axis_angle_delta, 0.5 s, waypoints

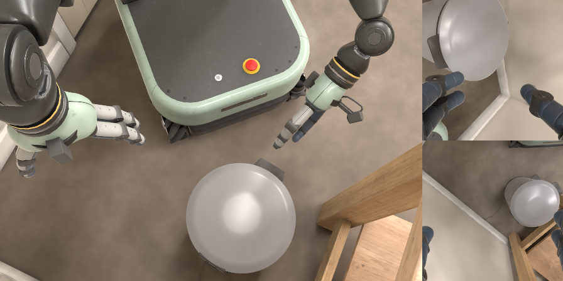R 474 -350 808, 0 0 -100, 0 100 0, 126, tips 0 -75 146, 12 74 147, -12 74 147. L 490 -16 536, 31 -67 -67, 28 -61 74, 61, tips 0 39 146, 12 -39 146, -12 -39 146. Camera 678 -245 1359, -27 10 -96, 35 94 0

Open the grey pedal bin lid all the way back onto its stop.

right position: 0.0 0.0 -6.5
left position: 0.0 0.0 -6.6; rotation: -0.13 0.98 -0.18 0.1; gripper: 6.1; thumb: 0.0 0.0 0.0; index: 0.0 0.0 0.0; middle: 0.0 0.0 0.0
